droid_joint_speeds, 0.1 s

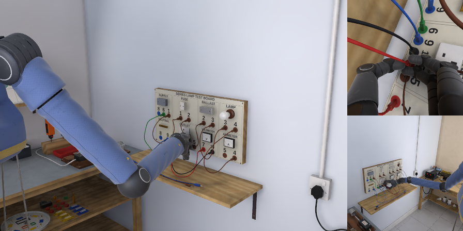R joints 17 33 -7 80 -21 -23 31, 998 -524 926, 90 5 -44, 43 14 89, 0, tips 0 -11 158, 15 16 159, -15 2 157. Torso joints 887. Base. Camera -832 -1059 1577, 92 31 -24, 32 -95 -1

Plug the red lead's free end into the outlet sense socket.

[-0.07, 0.00, 0.01, 0.08, 0.03, -0.02, 0.01, 1.00, 0.000, 0.000, 0.000, 0.000, 0.000, 0.000, 0.000, 0.000, 0.000, 0.000, 0.000, 0.000, 0.00]
